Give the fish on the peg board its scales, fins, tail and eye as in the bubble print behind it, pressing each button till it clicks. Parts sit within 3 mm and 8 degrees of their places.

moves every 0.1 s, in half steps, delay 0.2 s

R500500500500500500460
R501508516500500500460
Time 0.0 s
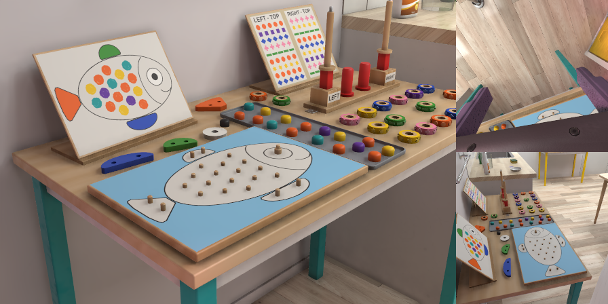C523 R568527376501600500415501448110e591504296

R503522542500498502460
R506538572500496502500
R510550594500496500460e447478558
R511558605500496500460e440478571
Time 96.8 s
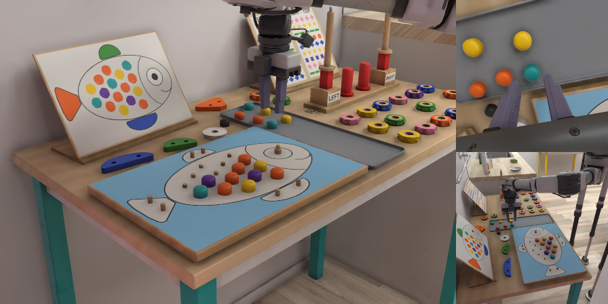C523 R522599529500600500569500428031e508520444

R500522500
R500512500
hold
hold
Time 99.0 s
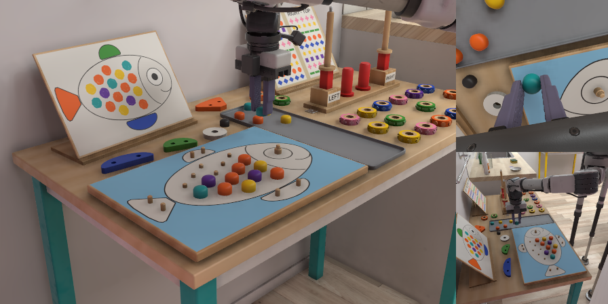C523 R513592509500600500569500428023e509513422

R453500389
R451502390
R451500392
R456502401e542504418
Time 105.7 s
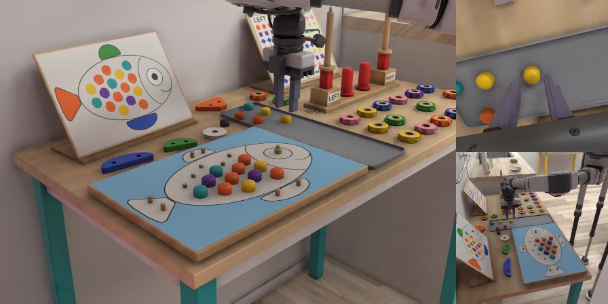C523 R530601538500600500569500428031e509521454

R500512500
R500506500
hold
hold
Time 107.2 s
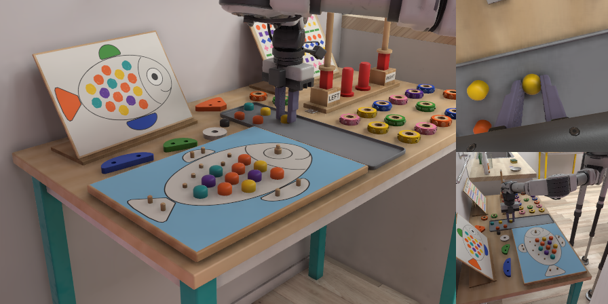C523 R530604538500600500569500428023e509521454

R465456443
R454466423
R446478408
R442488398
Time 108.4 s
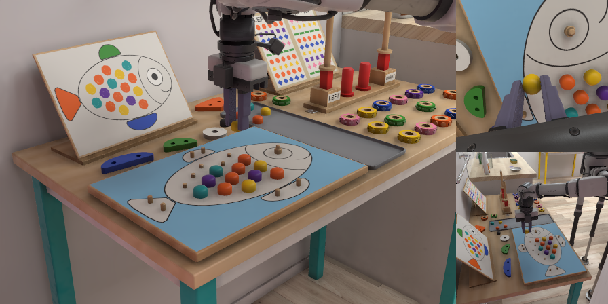C523 R499591484500600501569500428023e517513395

R440500399
R446502408
R456506425
R465508443
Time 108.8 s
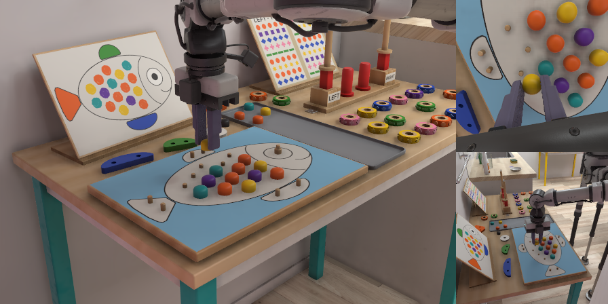C523 R487591462501600501569500428023e526513381

R479506464498500502500
R491502485
hold
hold
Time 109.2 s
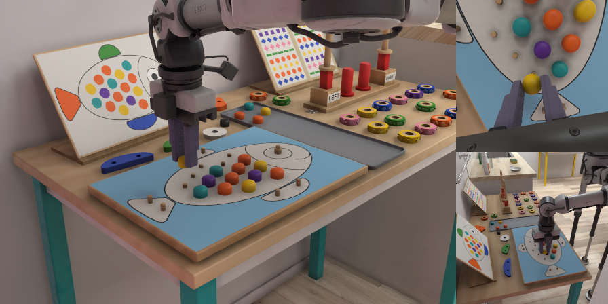C523 R481593451500600500569500428023e529514377

hold
R500518500
R500536500
R500538500
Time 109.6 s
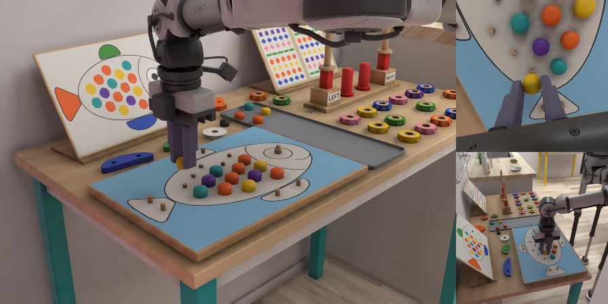C523 R481594451500600500569500428023e529515378

R500526500
R500518500
R500514500
R500512500
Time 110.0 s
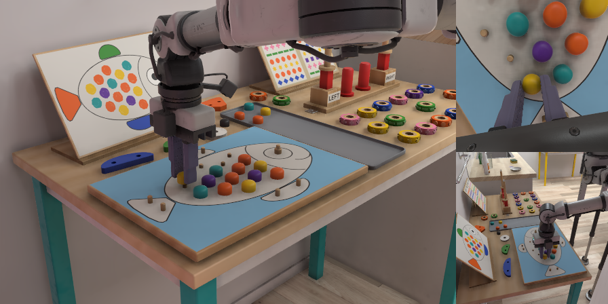C523 R480600451500600500569500428023e528518378

R500514500
R500514502
R500512500
R500514500
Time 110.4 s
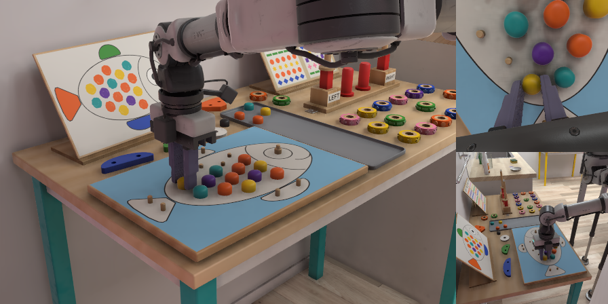C523 R480602451500600500569500428023e527519378

hold
hold
hold
R498502500
hold
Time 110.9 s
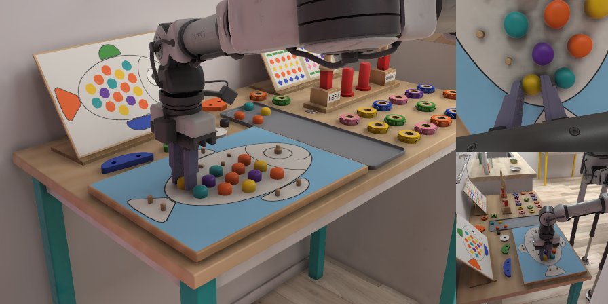C523 R480602451500600500569500428023e527519378

hold
hold
R500500500
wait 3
R500500500500500500510
R500500500500500500508
hold
hold
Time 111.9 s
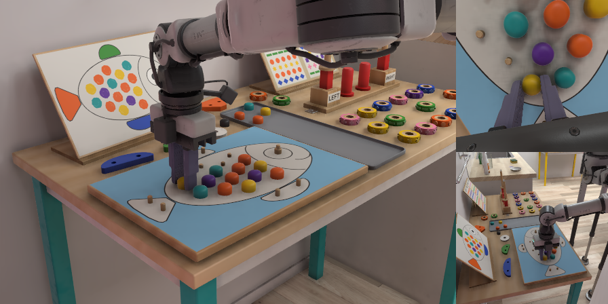C523 R480602451500600500569500428023e527519378

hold
hold
R500496500
R500484500
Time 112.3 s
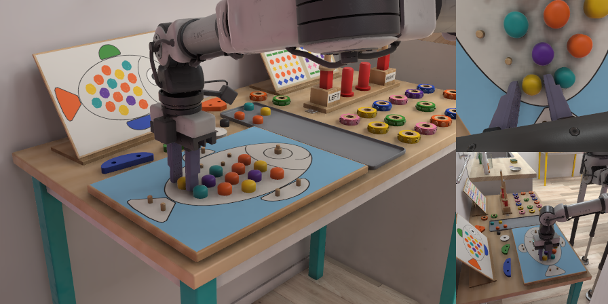C523 R480602451500600500569500428031e527519378

R496474504
R485480517
R478496526
R484508519
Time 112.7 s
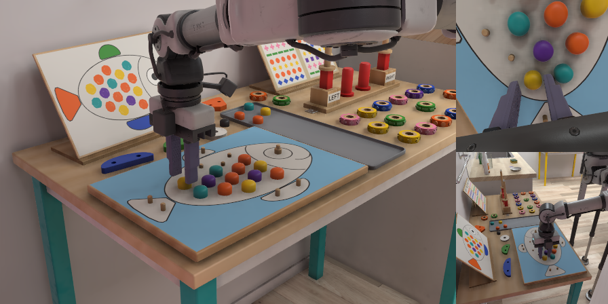C523 R479598452500600500569500428031e527517379

R495512506
R500514500
R500520498
R500526498
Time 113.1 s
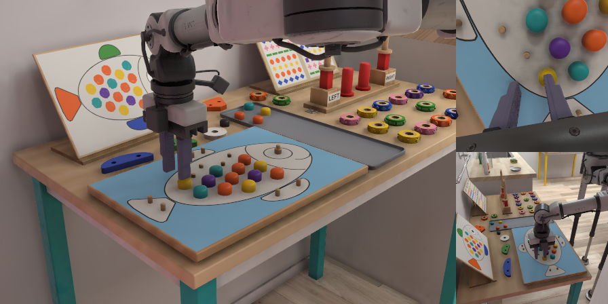C523 R477599455500600500569500428031e525518382

R500532498
hold
hold
R500506500
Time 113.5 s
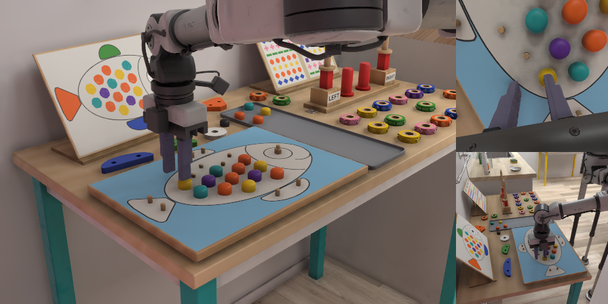C523 R477599455500600499569499428031e524518382

R502482502
R510466523
R524460548
R534472577
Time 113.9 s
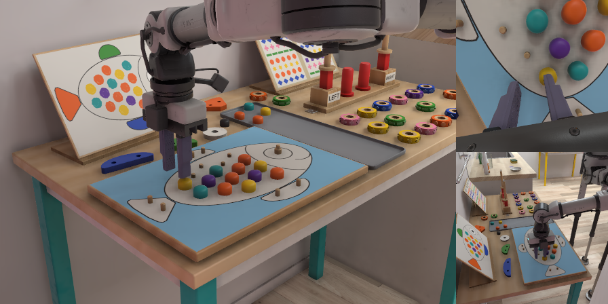C523 R478596456500600500569500428031e524516383

R544486597
R549494608
R553498614
R554500616
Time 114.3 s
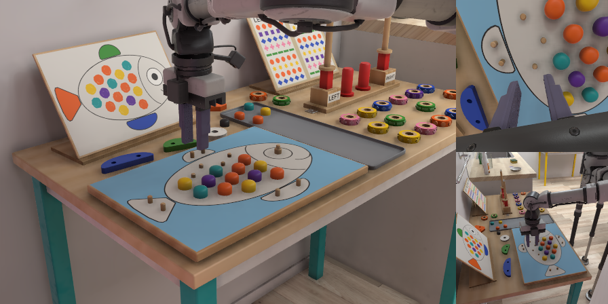C523 R487592476500600500569500428031e518514394

R554500616
R554500616
R556500616
R554500616
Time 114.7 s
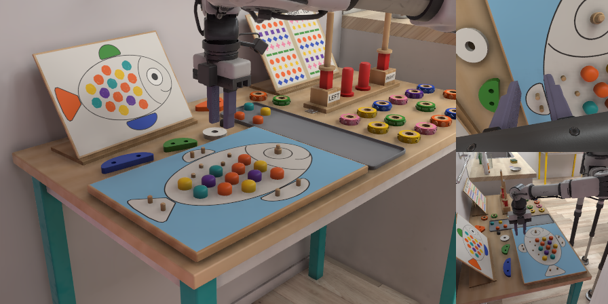C523 R498592501500600499569500428031e510514415

R551502614
R549504606
R544508593
R532516574502500500500
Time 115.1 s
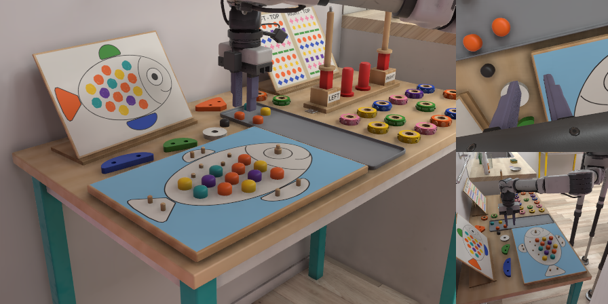C523 R509592526500600499569499428031e508516438

R522522552
R512516527
R505506508
hold
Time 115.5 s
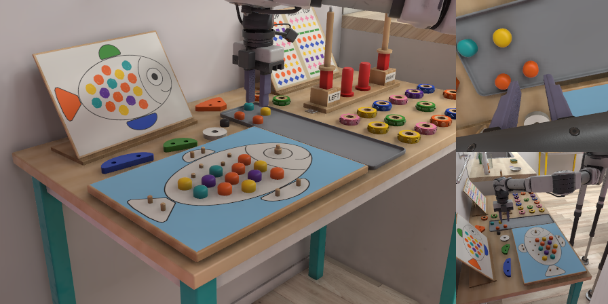C523 R515596538500600500569500428031e509519450

hold
R500520498
R502538498
R502542500
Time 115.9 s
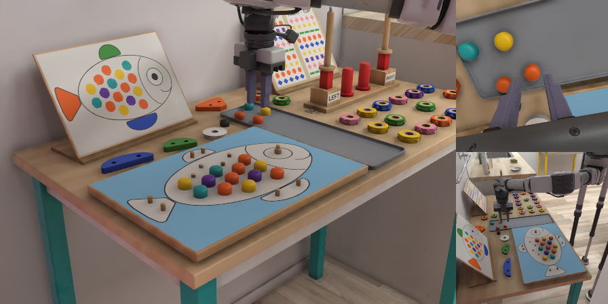C523 R515597537500600500569500428031e509520450

R500534500
R500522500
R500512500
hold
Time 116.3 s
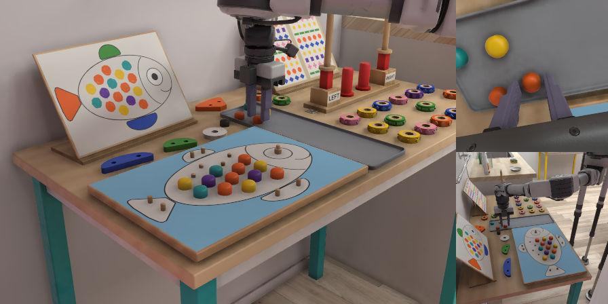C523 R515605537500600500569500428031e508523451

hold
hold
R500500500500500500469
hold
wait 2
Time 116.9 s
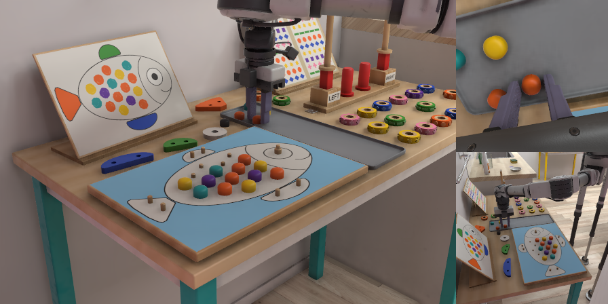C523 R515605537500600500569500428029e508524451

hold
hold
R500490500
R500468500
R495452486
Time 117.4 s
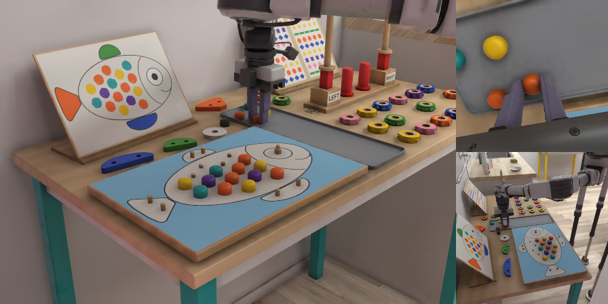C523 R515604537500600500569500428023e508523451

R485448465
R475456442
R465466421
R460478405
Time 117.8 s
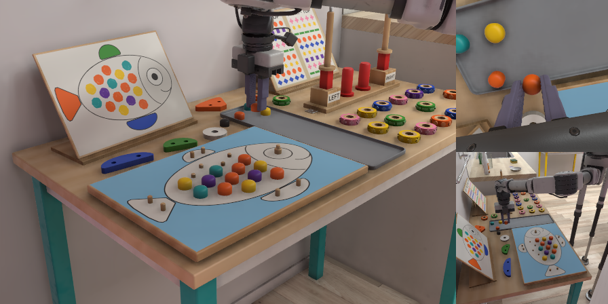C523 R512594531500600500569500428023e508517443

R458490397
R455496393
R455500391
R455500393
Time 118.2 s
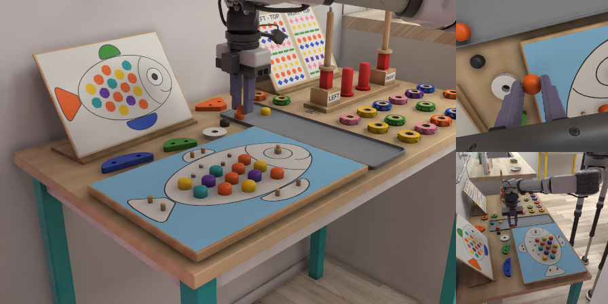C523 R503591509500600500569500428023e509514421

R455500393
R455500391
R455500391
R456500397
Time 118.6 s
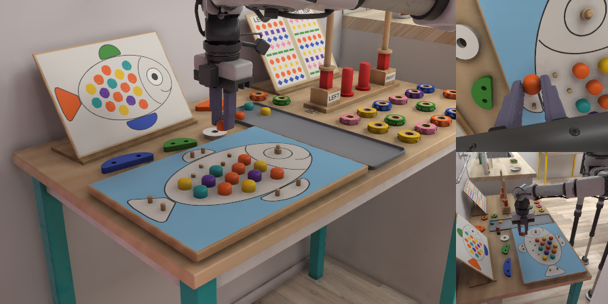C523 R494591485500600500569500428023e515513400

R461502409e535506435
R468504424
R475506442
R485506463
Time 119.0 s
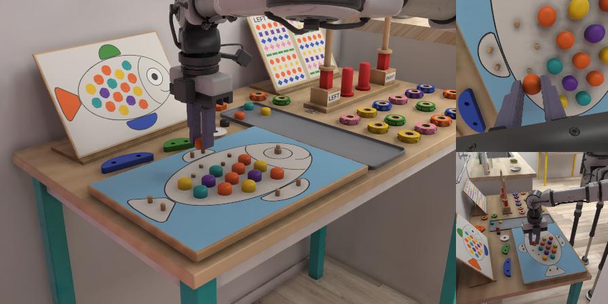C523 R485592465500600500569500428023e523513386

R495502484
hold
hold
hold
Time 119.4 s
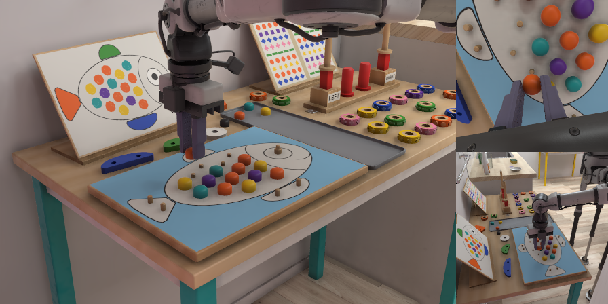C523 R484592460500600500569500428023e525514383

R500520502
R500536502
R500538500
R500526500
R500518500
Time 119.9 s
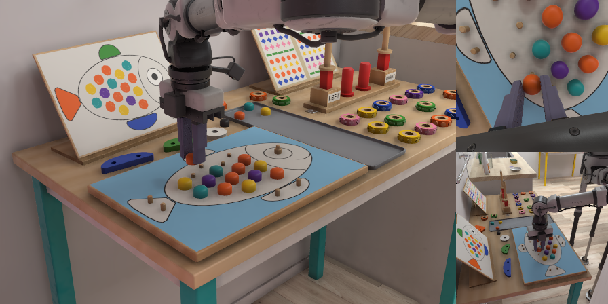C523 R484597460500600500569500428023e524517383

R500514500
R500512500
R500510500
R500512500
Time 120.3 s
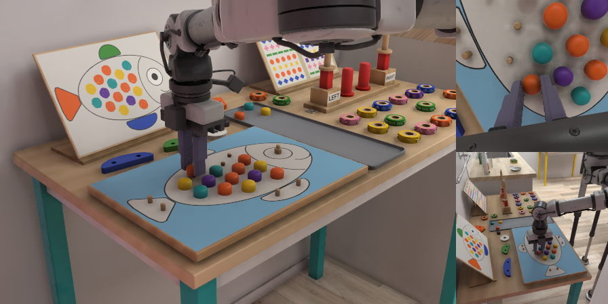C523 R484601460500600500569500428023e523518384

R500514500
hold
hold
hold
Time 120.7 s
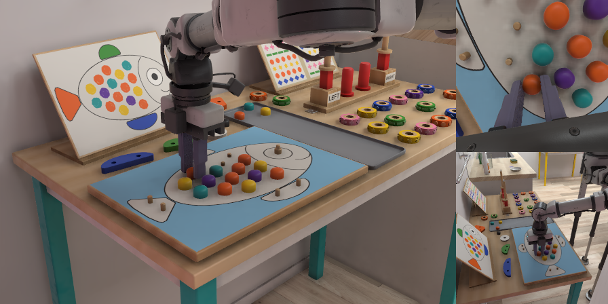C523 R484602460500600500569500428023e523519384

R498502500
hold
hold
hold
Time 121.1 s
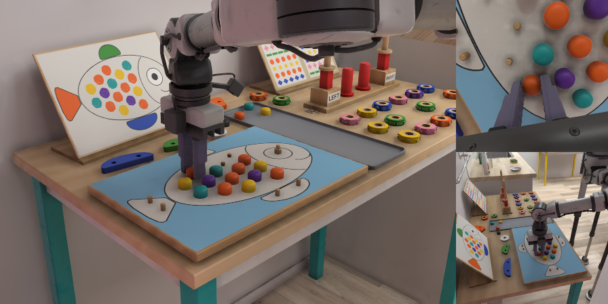C523 R483602460500600500569500428023e523519384

R500500500
hold
hold
hold
R500500500500500500510
R500500500500500500508
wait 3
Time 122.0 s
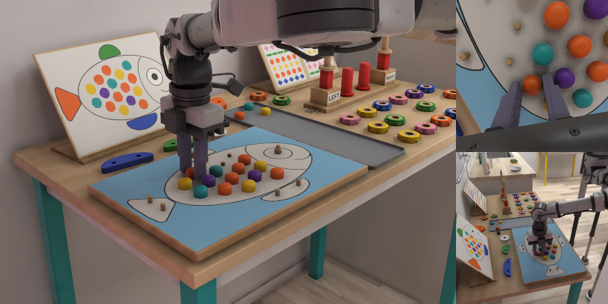C523 R483602460500600500569500428033e523519384

R500490500
R500476500
R491476509
R478488522
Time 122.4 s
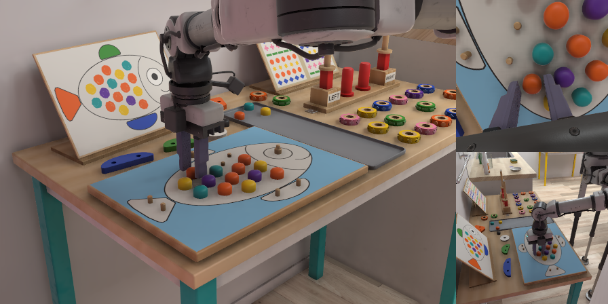C523 R484600460500600500569500428031e524517383

R478502524
R491512513
R500514502
R500516500
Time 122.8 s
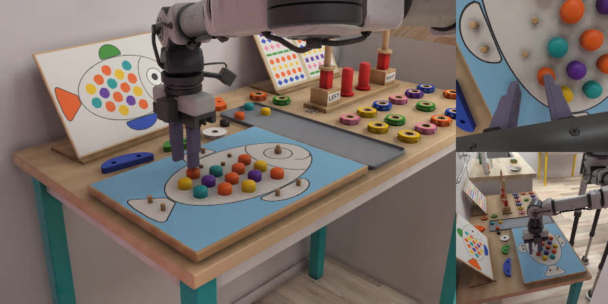C523 R480599464500600500569500428031e521518387

R500522500
R500528500
R500530500
hold
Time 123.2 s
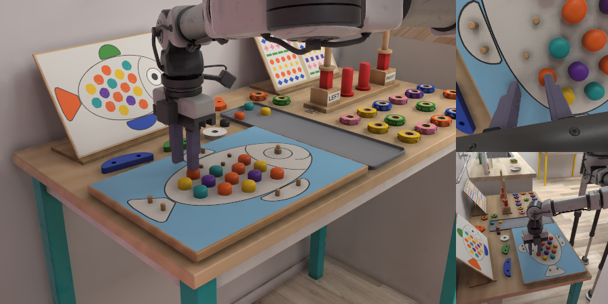C523 R480599464500600500569500428031e521518388

hold
R500504500
R502482504
R510464523
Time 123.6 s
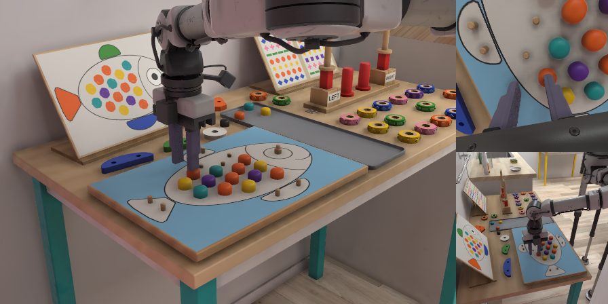C523 R480599464501600499569499428031e520518388

R522460544
R532472570
R539486587
R546494599
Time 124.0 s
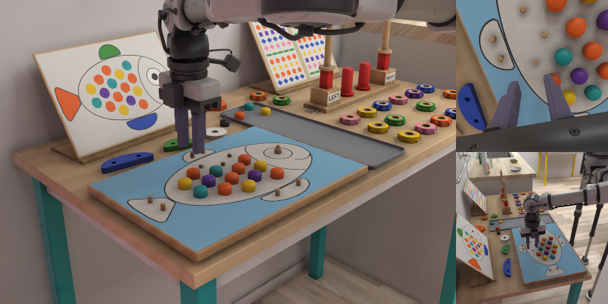C523 R484593473500600500569500428031e519514393

R551498604
R551500606
R549500606
R549500606
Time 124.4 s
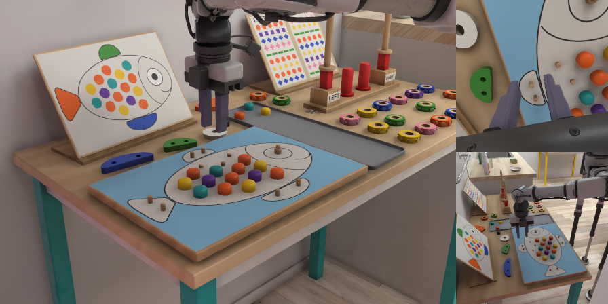C523 R494592495500600500569500428031e512514409

R549500606
R549500606
R551500606
R551500606
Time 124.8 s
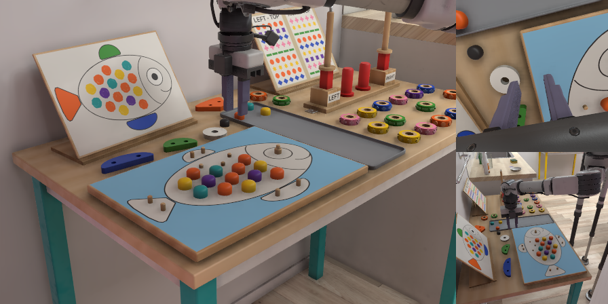C523 R505592518500600500569500428031e508515431

R549502604
R544504597
R539510585
R531518566
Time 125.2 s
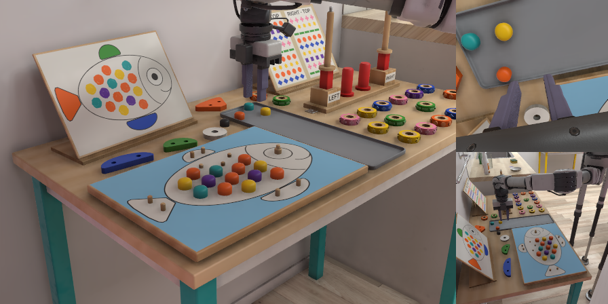C523 R515592541500600499569500428031e509517453

R522522546
R510516525
R503506508
hold
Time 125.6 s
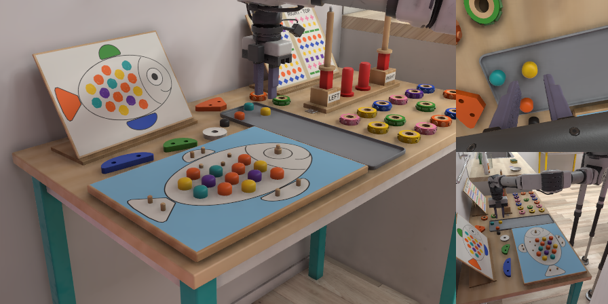C523 R520596552500600499569500428031e512520464

hold
R500520500
R500540500
R500542500
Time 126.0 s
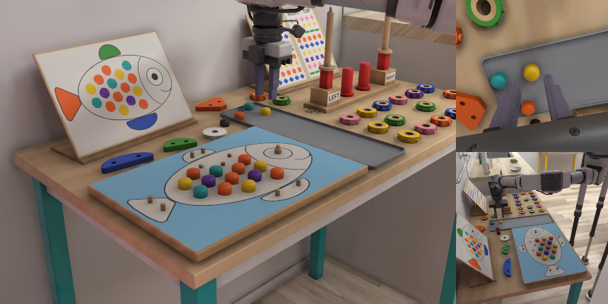C523 R520597552500600500569500428031e512521464

R498532500
R500522500
R500512500
hold
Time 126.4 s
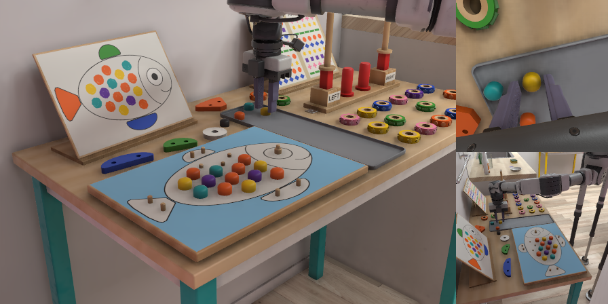C523 R520605552500600500569500428031e512525465

hold
hold
R500500500500500500469
hold
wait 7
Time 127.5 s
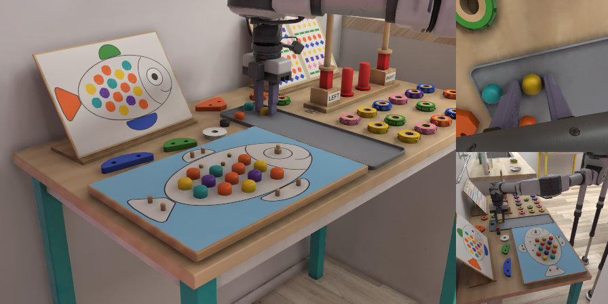C523 R520605552500600500569500428027e512525465

hold
R500490498
R500470498
R495452488
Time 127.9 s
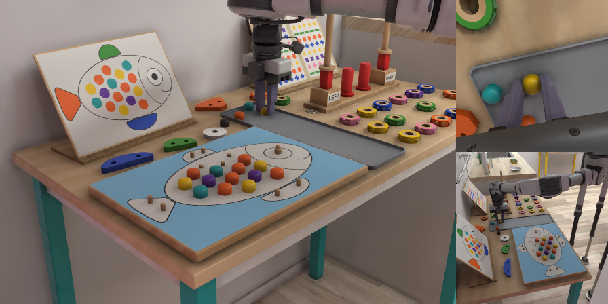C523 R520604552500600500569500428023e512525465

R489448467
R481456439
R475466418
R470478402
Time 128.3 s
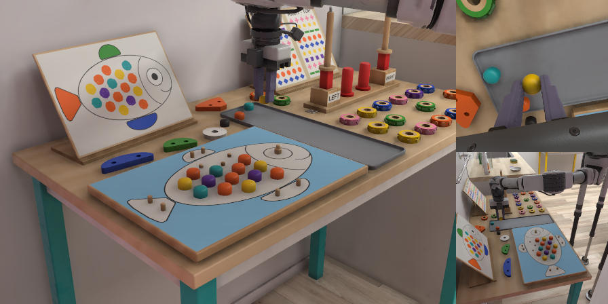C523 R518594545500600500569500428023e510519457

R467488394
R467496390
R467498388
R467500388
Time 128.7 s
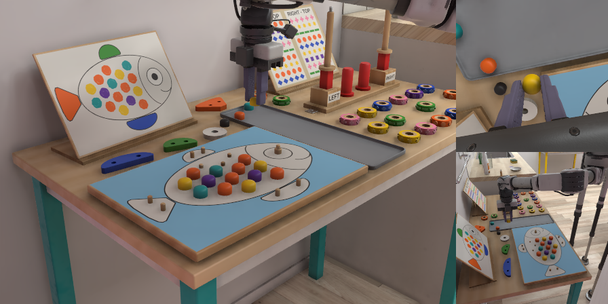C523 R511591522500600500569501428023e508514434

R465500390
R465500390
R465500388
R469500394
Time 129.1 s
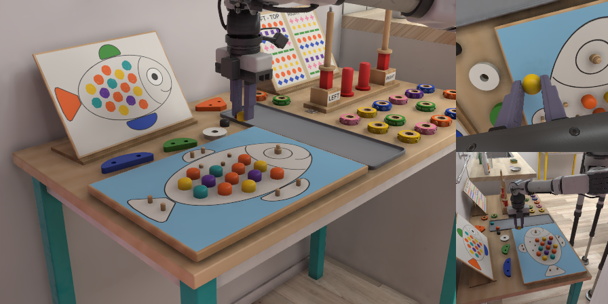C523 R504591498500600500569500428023e512512411

R472502404
R476504422
R481506441e524508452
R489506463
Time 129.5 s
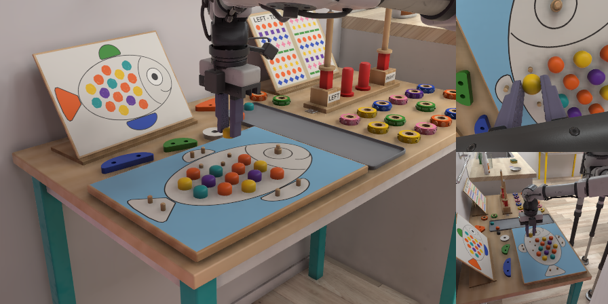C523 R498592477500600500569500428023e519511393

R495502484
hold
hold
hold
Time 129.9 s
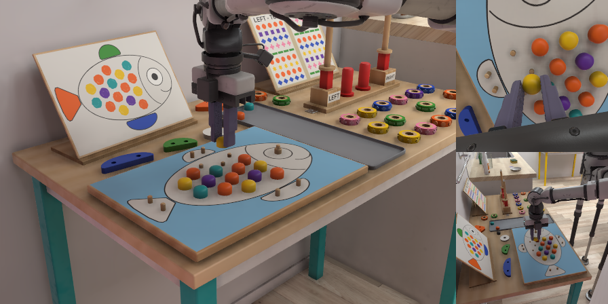C523 R496592472500600500569500428023e521512389

R500520500
R498538502
R498538502
R500526500
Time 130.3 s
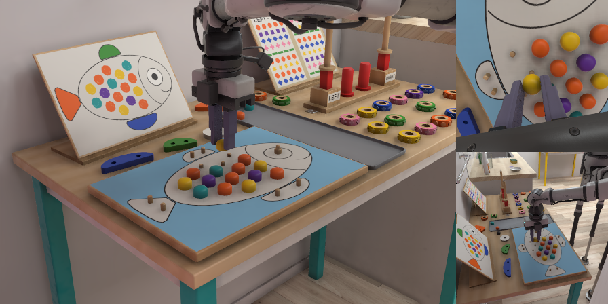C523 R496596473500600500569500428023e520514389

R500518500
R500514500
R500512500
R500512500
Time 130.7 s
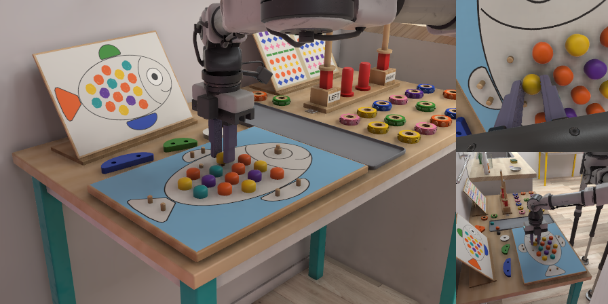C523 R496601473500600500569500428023e520517390

R500514502
R500512502
R500514500
hold
